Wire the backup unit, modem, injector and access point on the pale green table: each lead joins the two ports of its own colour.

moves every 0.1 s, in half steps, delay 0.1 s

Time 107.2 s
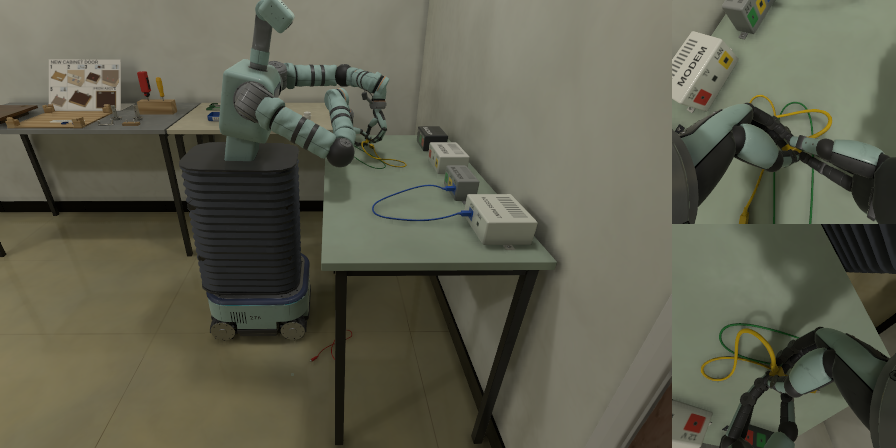C530 R529614613590542510457587524010t513526605i520549605m506548605e502600540 L533612615445583500424450542009t513471604i519450605m505451605e507565693

Lt500501500i500499500m500499500
Lt500501500i500498500m500498500
Lt500502499i500498499m500497499
Lt500502500i500497500m500497500
Lt500507500i500493500m500493500
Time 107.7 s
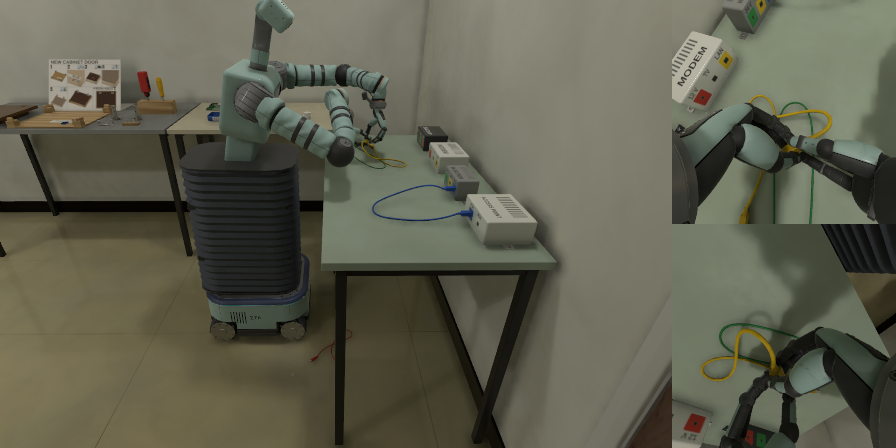C530 R529614613590542510457587524010t513526605i520549605m506548605e502600540 L533612615445583500424450542013t513474604i520448605m505448605e507565693

Lt500506500
hold
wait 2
Lm501499500
L500492500
L506484500
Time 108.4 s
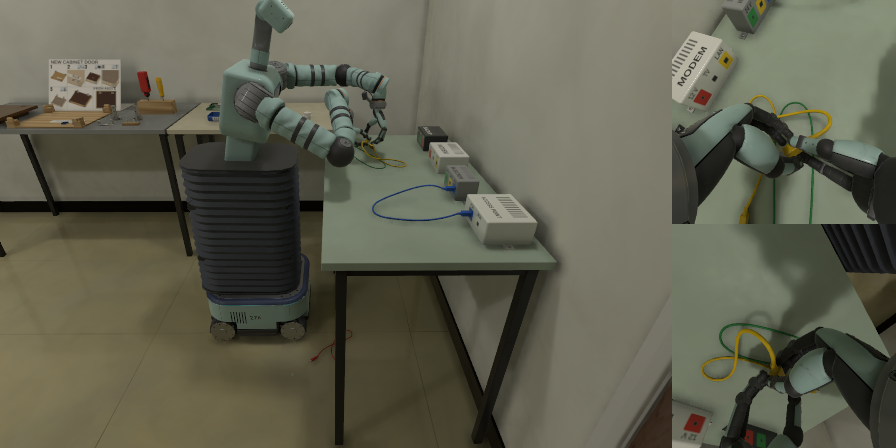C530 R529614613590542510457587524010t513526605i520549605m506548605e502600540 L533612615445583500424450542026t513480604i520441606m505442605e507565693

L514472501
Rm499492495 L524456503500502498500
R502496496502502500500 L521454519500506496500
R507496486504508504500 L508464542502514492500
R518496469507516510500 L492476569501524486500
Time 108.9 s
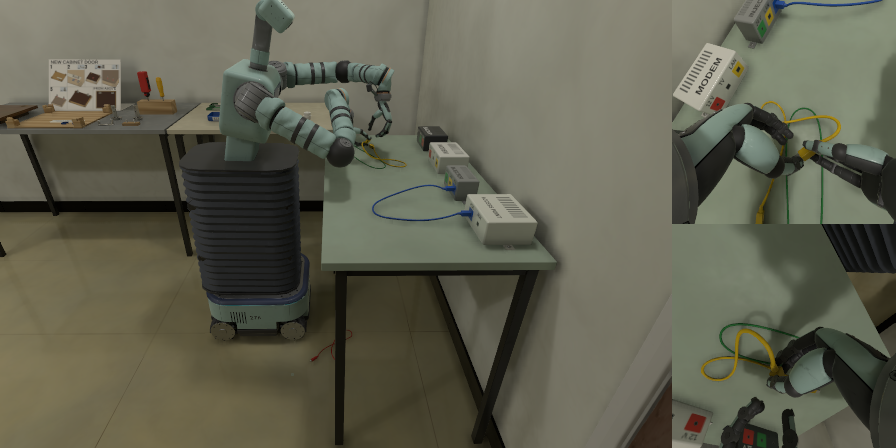C530 R529614613590542510457587525010t513526605i520549605m506548605e502600539 L537604617446584501424451543027t513480604i520441606m506441605e508560692

R533494450509524516500 L479486593499534480500
R544494435515532521500 L470492610497540478500
R550494425519538523500e481500451 L466494616497540476500
R553492417521540523500e477502451 L466496616495540476500
R555492415525540523500e477500453 L468496616495540478500
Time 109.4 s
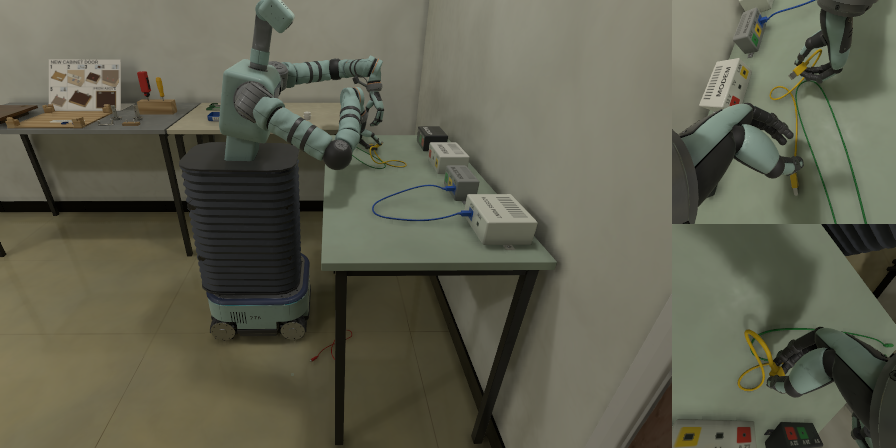C530 R539614598582556494453575546010t513526605i520549605m506548604e499598528 L533601643466593513433466567027t513480604i520441606m506441605e496562716

R557494415529540522500e478502457 L468494616493538478500
R557494415531540520500e478504463 L467496618491538478500
R555494415533540518500e478506469 L467496618491538480500
R555494413537540518500e479508475 L467496618489538481500
R555494411541540516500 L468496614487536483500
